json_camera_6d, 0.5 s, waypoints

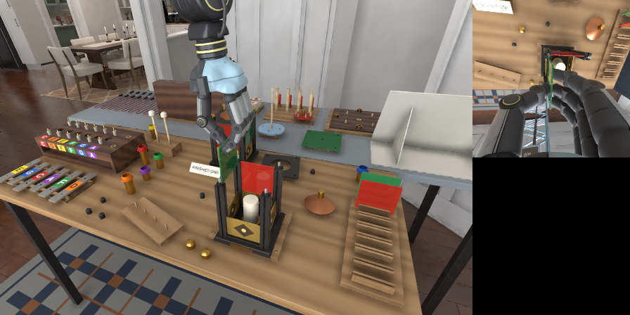R -20 -44 580, 14 86 49, 91 8 -40, 0, tips 0 -11 175, 30 9 178, 0 9 178, -30 9 177. Base. Camera 541, -4 -85 -53
{"arm": {"position": [-0.020, -0.044, 0.580], "rotation": [0.379, -0.504, 0.776, 0.915, 0.077, -0.397], "gripper": 0.000, "thumb": [0.000, -0.011, 0.175], "index": [0.030, 0.009, 0.178], "middle": [0.000, 0.009, 0.178], "ring": [-0.030, 0.009, 0.177]}, "base": [0.000, 0.000, 0.000]}

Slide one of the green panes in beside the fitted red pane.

{"arm": {"position": [-0.017, 0.029, 0.626], "rotation": [0.380, -0.503, 0.776, 0.915, 0.077, -0.397], "gripper": 0.000, "thumb": [0.000, 0.003, 0.169], "index": [0.030, 0.001, 0.174], "middle": [0.000, 0.000, 0.175], "ring": [-0.030, 0.002, 0.174]}, "base": [0.000, 0.000, 0.000]}
